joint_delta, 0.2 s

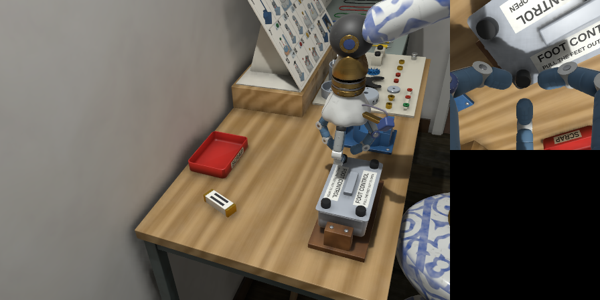R joints 8 -7 14 124 2 63 -26, 358 35 96, 0 0 -100, 86 50 0, 30, tips 0 -23 133, 20 11 132, -20 11 132. Torso joints 415. Base. Camera 235 748 638, 39 -71 -59, -90 -42 -10

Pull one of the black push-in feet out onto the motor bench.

R500506500519496469501501t500500500i500500500m500500500 B500500500
